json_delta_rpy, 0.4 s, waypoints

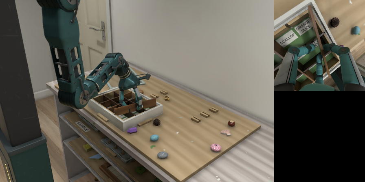R 401 58 74, 3 -35 -93, -88 -46 14, 30, tips 0 -22 152, 19 11 152, -22 13 153. Base. Camera -258 -804 694, 55 71 -45, 79 -62 -1

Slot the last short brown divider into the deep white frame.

{"arm": {"position": {"x": -0.8, "y": -0.8, "z": 15.4}, "rotation": {"roll": 19.1, "pitch": -0.7, "yaw": -9.6}, "grip": 0.20, "thumb": {"thumb_x": 0.0, "thumb_y": -0.4, "thumb_z": 0.0}, "index": {"index_x": 0.7, "index_y": 0.5, "index_z": -0.3}, "middle": {"middle_x": 2.0, "middle_y": -1.0, "middle_z": 0.0}}}
